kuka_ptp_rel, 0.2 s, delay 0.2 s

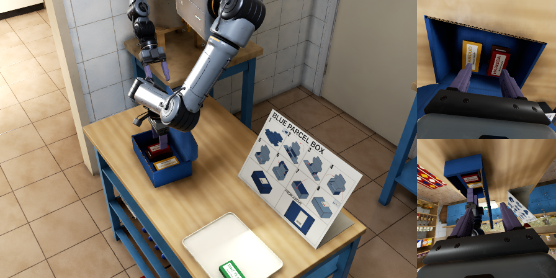R joints 25 86 -93 134 -13 -1 15, 147 -192 263, 3 71 -71, -100 1 -3, 60. L joints 39 10 -96 90 -72 -50 -16, 227 -14 111, 0 0 -100, 1 -100 0, 63. Torso joints 672. Base. Camera 659 1280 1282, -34 -68 -65, -89 45 0

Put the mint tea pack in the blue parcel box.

L: PTP_REL {A1 -0.22, A2 9.59, A3 0.41, A4 5.52, A5 4.04, A6 0.64, A7 -1.61}
